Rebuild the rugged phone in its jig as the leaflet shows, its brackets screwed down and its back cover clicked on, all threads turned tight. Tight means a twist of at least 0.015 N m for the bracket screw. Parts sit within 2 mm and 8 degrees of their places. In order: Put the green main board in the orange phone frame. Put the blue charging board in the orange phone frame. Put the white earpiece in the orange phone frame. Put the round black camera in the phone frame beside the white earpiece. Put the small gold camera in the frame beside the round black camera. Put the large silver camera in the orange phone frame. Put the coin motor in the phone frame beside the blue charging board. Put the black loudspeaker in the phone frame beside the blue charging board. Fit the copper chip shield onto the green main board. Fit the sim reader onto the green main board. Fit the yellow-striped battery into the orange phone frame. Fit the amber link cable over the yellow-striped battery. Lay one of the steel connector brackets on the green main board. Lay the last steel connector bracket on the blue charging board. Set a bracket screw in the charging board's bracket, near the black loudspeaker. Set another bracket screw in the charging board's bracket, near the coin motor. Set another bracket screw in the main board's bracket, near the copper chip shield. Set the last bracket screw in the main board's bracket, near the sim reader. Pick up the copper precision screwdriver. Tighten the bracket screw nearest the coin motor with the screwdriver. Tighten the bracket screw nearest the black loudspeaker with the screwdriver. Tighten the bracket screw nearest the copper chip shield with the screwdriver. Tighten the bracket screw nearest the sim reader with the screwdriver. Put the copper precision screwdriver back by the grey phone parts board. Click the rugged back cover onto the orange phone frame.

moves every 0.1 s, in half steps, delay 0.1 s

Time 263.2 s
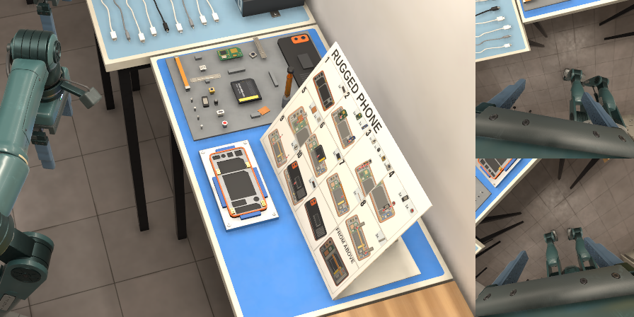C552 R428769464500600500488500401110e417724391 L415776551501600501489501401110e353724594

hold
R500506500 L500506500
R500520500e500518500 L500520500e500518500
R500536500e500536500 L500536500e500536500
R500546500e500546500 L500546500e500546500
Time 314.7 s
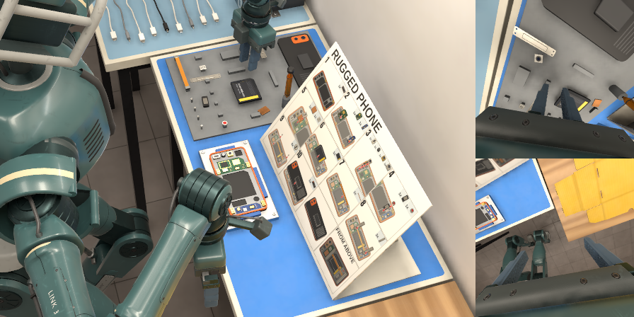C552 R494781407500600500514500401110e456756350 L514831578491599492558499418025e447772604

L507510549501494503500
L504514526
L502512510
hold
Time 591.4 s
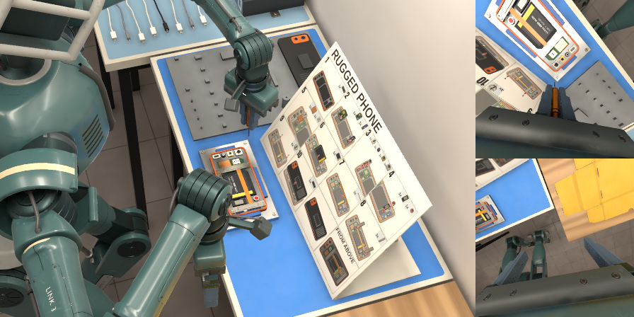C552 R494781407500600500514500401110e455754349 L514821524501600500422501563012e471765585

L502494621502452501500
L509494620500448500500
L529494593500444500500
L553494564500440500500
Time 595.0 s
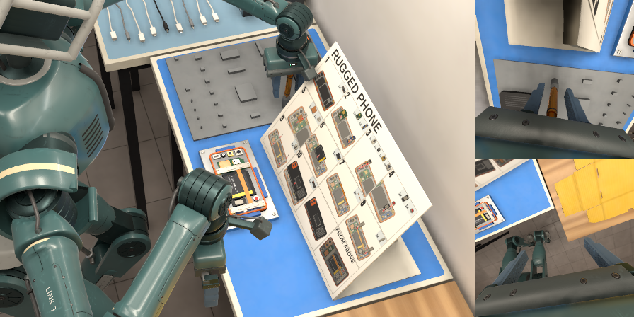C552 R494781407500600500514500401110e455754349 L536828550500600500402500481040e470768586

L500498500
L500486500
L500470500
L500442500
L500420500502500501522
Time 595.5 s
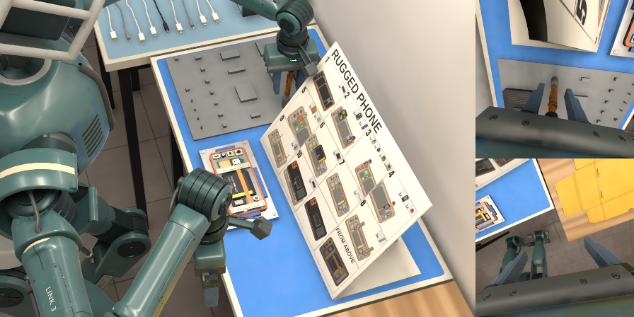C552 R494781407500600500514500401110e455754349 L536822550500600500402500481040e470766586

L501406503500496500500e501454503
L503410508500486500500e502456501
L511440531500458500500e500470500
L518482549500430500500e502490501
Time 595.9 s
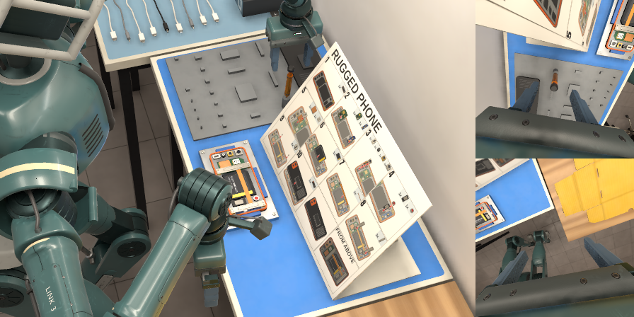C552 R494781407500600500514500401110e455754349 L537804553501600500406501467062e470757587

L522500564500412500500e498500504
L525500568500406500500e497498501
L525502568500402500500e503500497
L525502568500402500500e508498492
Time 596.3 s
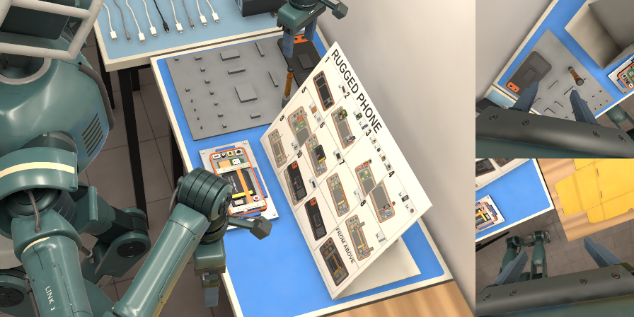C552 R494781407500600500514500401110e455753349 L542804567500600500447500415062e470757587

L525500568502404501500e509498489
Re497496501 L525504568502406501500e513498484
L521528557500416500500e513508484
L517560547500432500500e508524486
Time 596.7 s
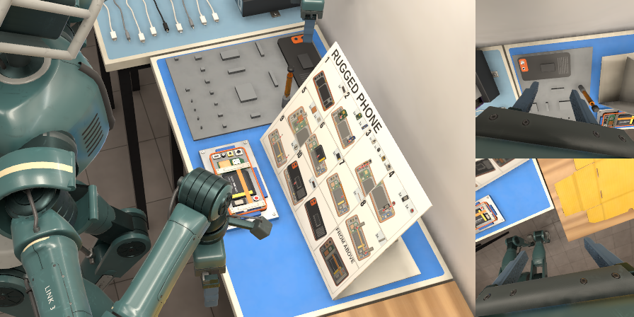C552 R494781407500600500514500401110e455753349 L547806581500600500513500401062e472758584

L510584526501462498500
L504594511501486498500
L502586501
L501568498
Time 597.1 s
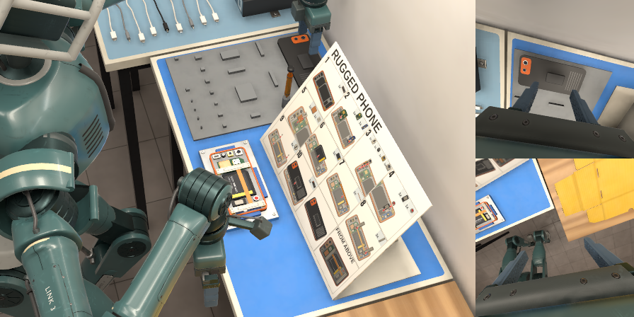C552 R494781407500600500514500401110e455753349 L548825584500600500531500405062e473766582

L500544500
L500526500
L500512500
hold
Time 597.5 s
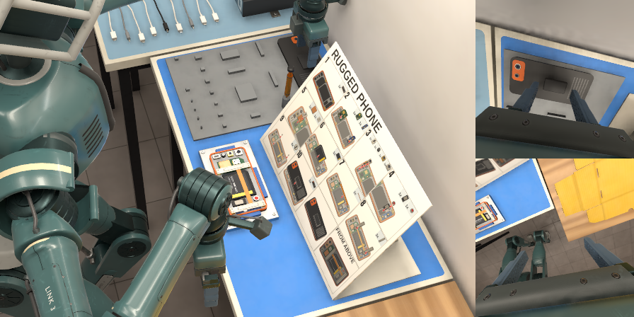C552 R494781407500600500514500401110e455753349 L548832584500600500530500405062e474769581

hold
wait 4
L498508499
L499518497
L498522499
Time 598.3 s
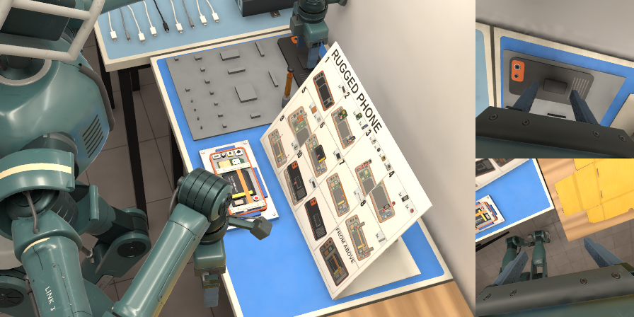C552 R494781407500600500514500401110e455753349 L548832584500600500530500405062e473770581

L500520500499500502492
L500514500
L501508498500500500495
hold
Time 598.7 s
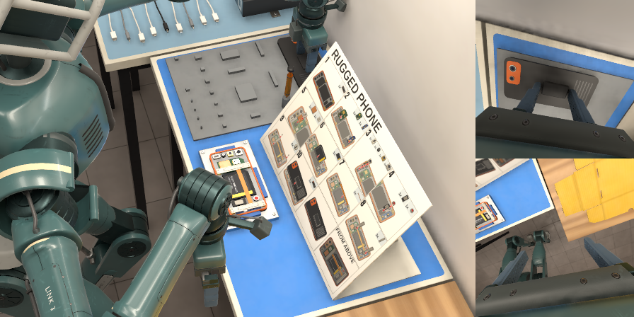C552 R494781407500600500514500401110e455753349 L548836584499600500530500405054e474772579

hold
hold
L500500500500500500492
hold
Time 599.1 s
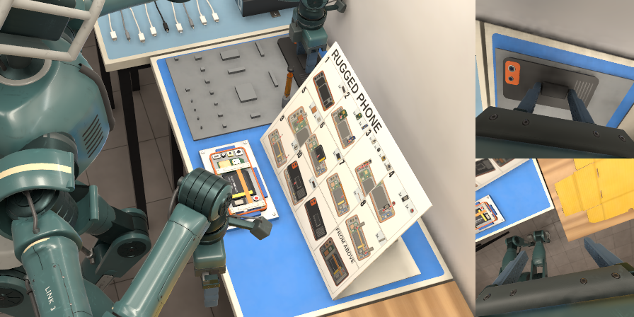C552 R494781407500600500514500401110e455753349 L548836584500600500530500405049e474772580

L500500500500500500492
hold
L500500500500500500492
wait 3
L500488500
L496474498
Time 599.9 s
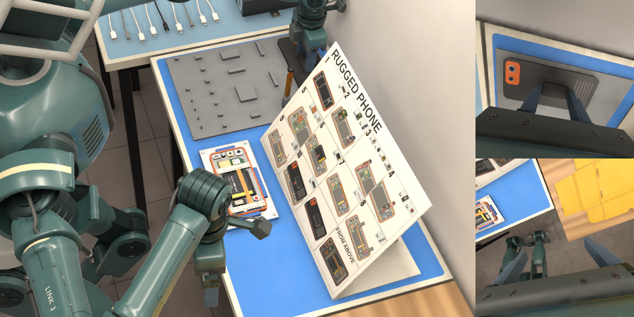C552 R494781407500600500514500401110e455753349 L548836584500600500530500405047e474772580

L475464491
L448464484e449478563
L421476476
R500500500 L402490470
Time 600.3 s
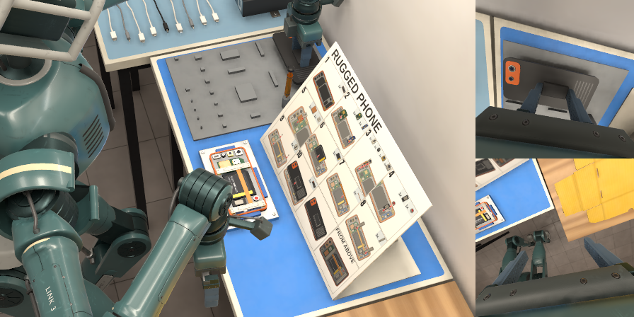C552 R494781407499600500514500401110e455753349 L543830582500600501530501405047e468769588

L391500465
L387500464
L383502458
L388500451e430492535
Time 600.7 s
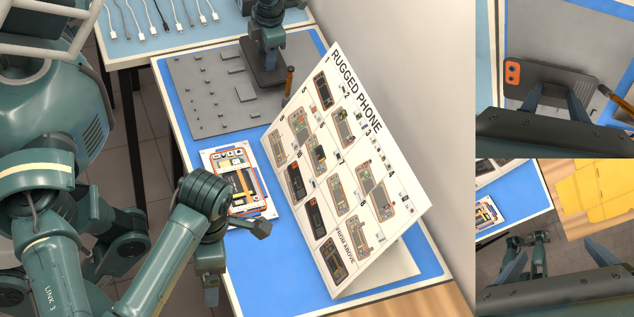C552 R494781407499600500514500401110e455753349 L521829576501600501530501405047e451768602

L402500433e456490520
L425500413
L456502396
L487502385
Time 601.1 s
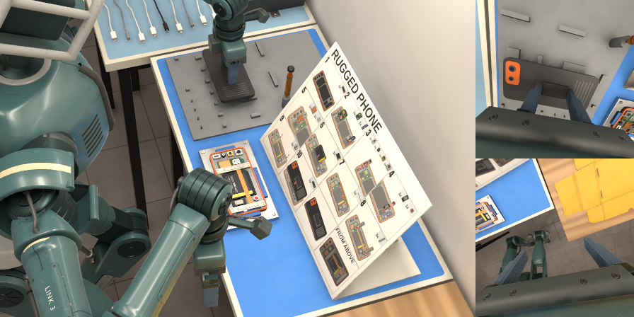C552 R494781407500600500514500401110e455753349 L501829562501600501530501405047e441767607

L508500381
L519500382
L523500383e590508434
L525500382
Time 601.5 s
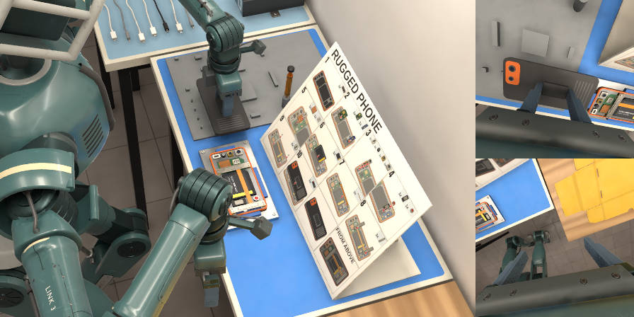C552 R494781407500600500514500401110e455753349 L501829538500600501530501405047e456771598

L524498384
L524500384
L521500391
L519500401
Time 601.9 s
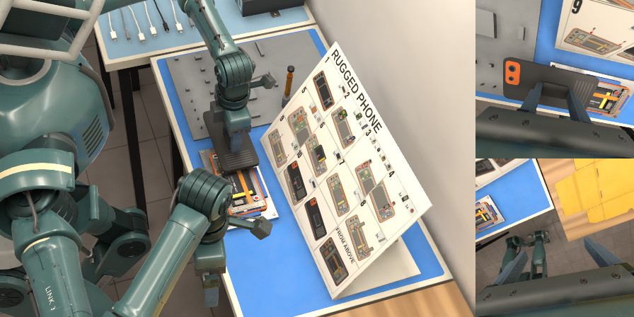C552 R494781407500600500514500401110e455753349 L506829512500600501530501405047e474773580

L516502422
L512504438e527500442
L509506458
L506508476
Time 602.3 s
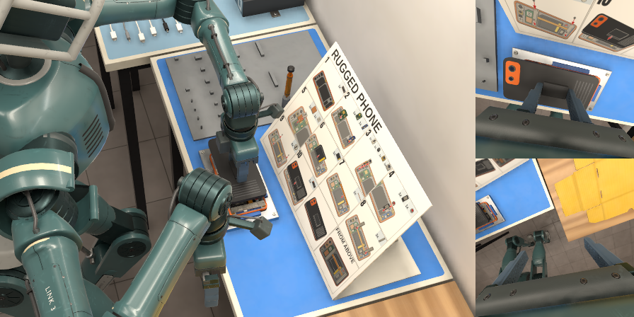C552 R494781407500600500514500401110e455753349 L509829495500600501531501405047e482774564

L502508490
hold
hold
hold
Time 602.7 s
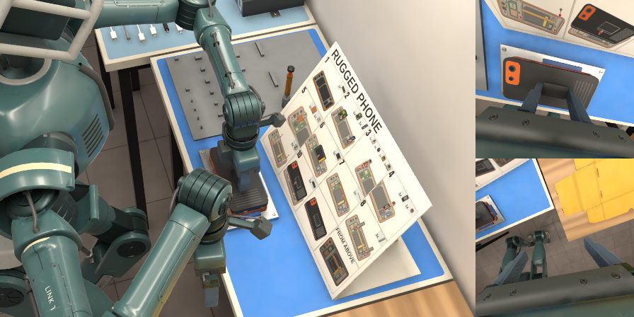C552 R494781407500600500514500401110e455753349 L509831491500600500530500405047e483775561

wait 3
L499506502
L497514501
L498516499
L500510500
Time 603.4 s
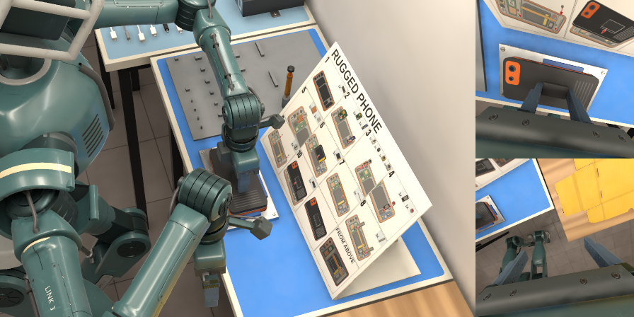C552 R494781407500600500514500401110e455753349 L509833491500600500530500405047e483775562

L500504500
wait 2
L500508500500500500490
L500512500
L500516500
L500518500
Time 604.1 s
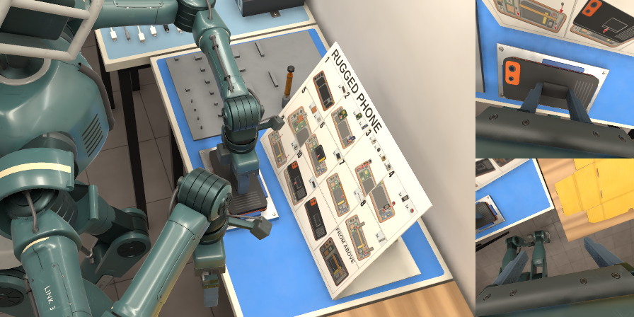C552 R494781407500600500514500401110e455753349 L509833491501600500530500405047e483776561

L500520500
hold
hold
L500508500
L500502500500500500511
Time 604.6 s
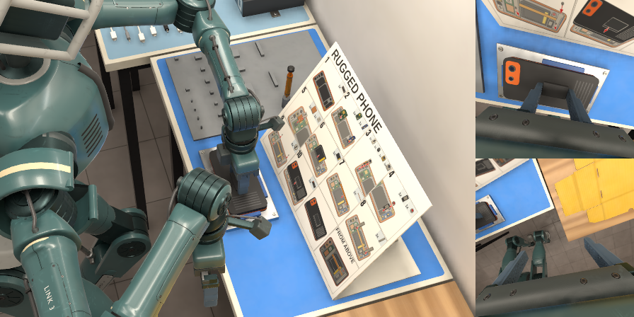C552 R494781407500600500514500401110e455753349 L509833491501600500530500405047e483776561

L500500500
hold
hold
L500498500500500500540
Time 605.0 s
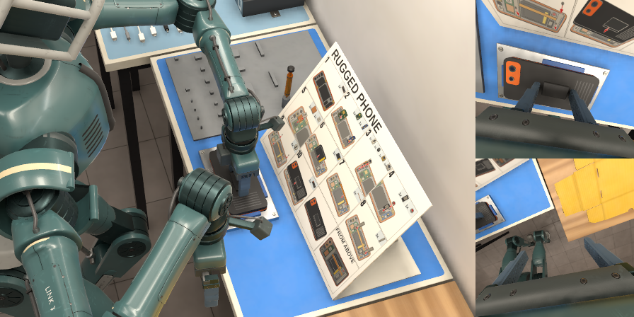C552 R494781407500600500514500401110e455753349 L509834491501600501530500405058e483776561

L498488499500500500540
L496474500500500500540
L483454504500500500534
L470436504
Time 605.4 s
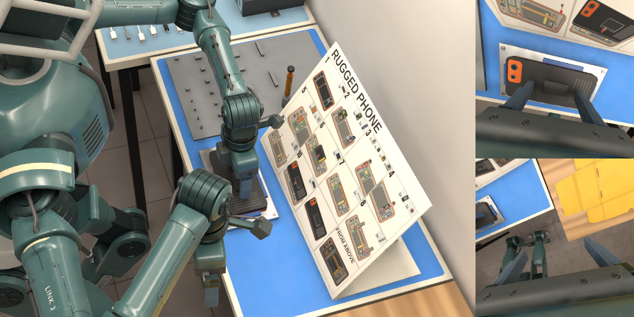C552 R494781407500600500514500401110e455753349 L509831491501600501530500405085e483775562

L463426506e502458516
L462426503e502460510
L466436503e500466509
L474448504e500476504
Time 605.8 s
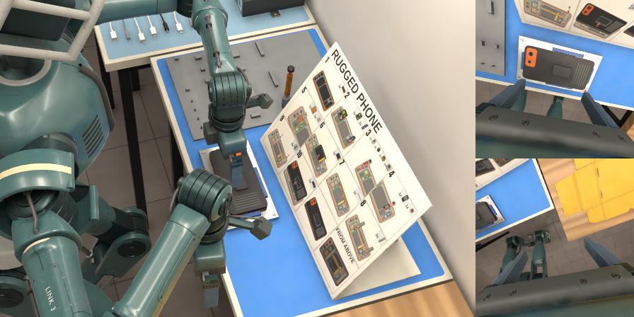C552 R494781407500600500514500401110e455753349 L501814492501600500530500405110e483766565

L483466504
L489480500
L496492500
L498498499
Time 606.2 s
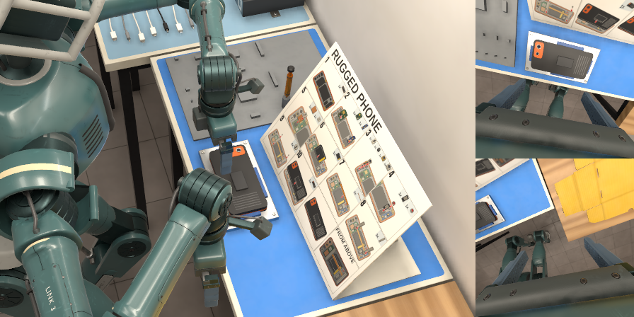C552 R494781407500600500514500401110e455753349 L497808493501600500530500405110e483764566

L500500500
hold
hold
hold
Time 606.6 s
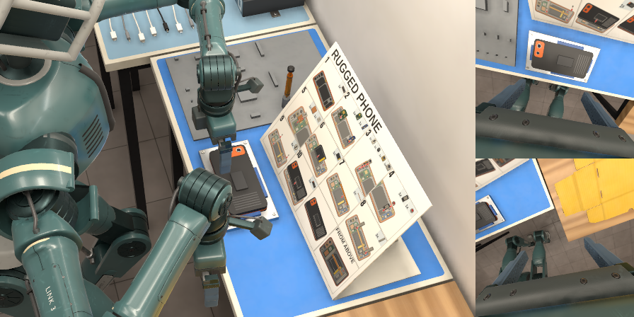C552 R494781407500600500514500401110e455753349 L497808493501600500530500405110e483764566

hold
hold
hold
hold
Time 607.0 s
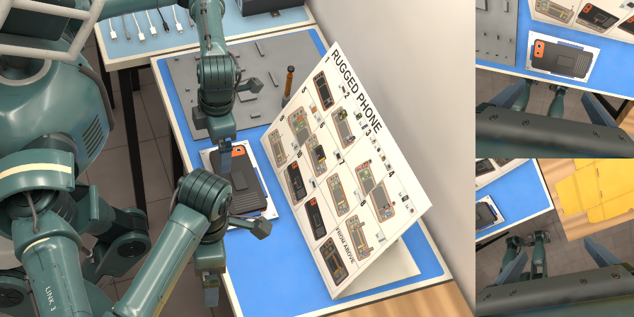C552 R494781407500600500514500401110e455753349 L497808493501600500530500405110e483764566

done
